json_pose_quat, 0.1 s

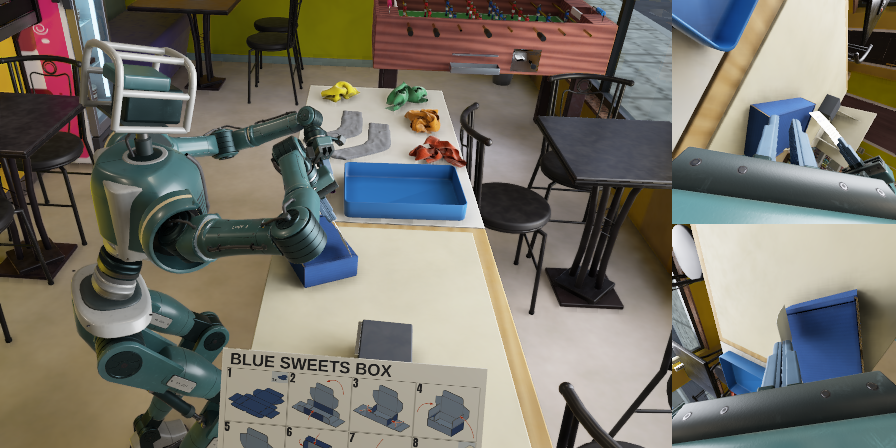R 406 -215 195, 48 -9 -88, -86 14 -48, 0. L 525 16 146, -7 -76 -64, -5 -64 77, 16. Base. Camera -182 -1310 964, 41 74 -54, 88 -47 3
{"right": {"position": [0.406, -0.215, 0.195], "rotation": [0.158, -0.625, 0.740, -0.193], "gripper": 0.000}, "left": {"position": [0.525, 0.016, 0.146], "rotation": [0.423, 0.905, -0.036, -0.021], "gripper": 0.016}, "base": [0.000, 0.000, 0.000]}

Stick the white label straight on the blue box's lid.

{"right": {"position": [0.420, -0.164, 0.195], "rotation": [0.161, -0.654, 0.718, -0.173]}, "left": {"position": [0.525, 0.016, 0.147]}}
